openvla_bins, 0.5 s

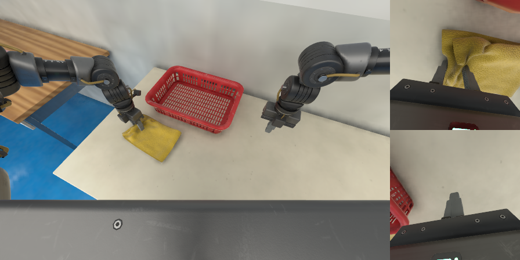R 298 -3 597, 0 53 85, 91 35 -23, 0. L -269 -20 699, 6 57 82, 82 44 -36, 37. Base. Head 0 58. Camera 1396, 0 -53 -85

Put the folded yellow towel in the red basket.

128 128 128 128 128 128 0 129 127 127 128 128 128 63 128 128 128 128 128
